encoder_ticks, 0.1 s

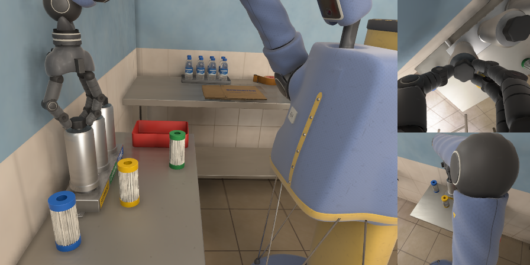R joints 147 -4 -146 90 -27 57 -35, 788 79 244, 0 0 -100, -72 -69 0, 29, tips 0 -28 176, 15 24 177, -15 24 177. Torso joints 463. Base. Camera 583 807 511, -13 -91 -39, -99 12 5
3721,1998,385,3074,1740,2691,1644,29,0,-28,176,15,24,177,-15,24,177,463,0,0,2048

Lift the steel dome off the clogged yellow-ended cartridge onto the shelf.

3722,2002,392,3075,1729,2689,1640,14,0,0,164,15,4,170,-15,4,169,464,0,0,2048
